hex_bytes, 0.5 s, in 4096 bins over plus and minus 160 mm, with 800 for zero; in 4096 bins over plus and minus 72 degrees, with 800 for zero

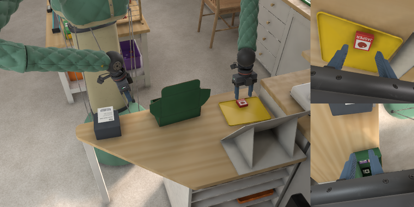R -164 882 982, 20 98 6, -30 0 95, 28. L 401 1003 1093, 5 98 -20, 97 0 26, 62. Camera 1068, -3 69 72, 100 5 0

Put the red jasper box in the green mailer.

8047FF7FF800800801BE382F7FF8F28008008016FE
